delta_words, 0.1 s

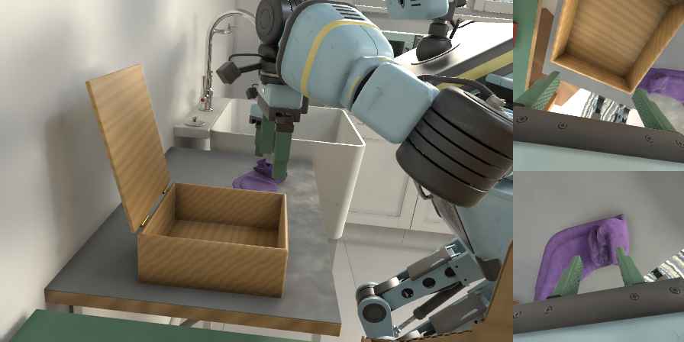R 55 326 1047, -1 100 0, 62 1 78, 50. L 44 212 640, 0 100 0, -14 0 99, 109. Base. Camera 404, 3 35 94, 100 -9 0

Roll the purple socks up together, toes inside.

R right 20 up 4 away 23 tipnear 6 tipleft 5 L right 0 tipaway 0 B500500500
